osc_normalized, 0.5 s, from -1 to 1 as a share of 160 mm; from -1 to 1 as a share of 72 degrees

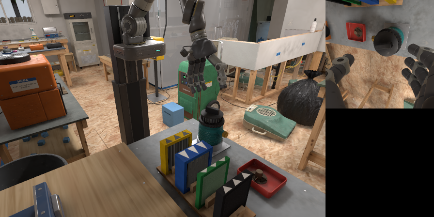R 690 -32 276, 39 -2 -92, -92 6 -39, 108, tips 0 -67 176, 30 65 178, 0 65 178, -30 64 178. Camera 1156 -592 536, -73 52 -45, 59 80 -4

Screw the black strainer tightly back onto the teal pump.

[-0.197, 0.013, 0.132, -0.086, -0.138, 0.140, -0.42, 0.000, 0.000, 0.000, 0.000, 0.000, 0.000, 0.000, 0.000, 0.000, 0.000, 0.000, 0.000]
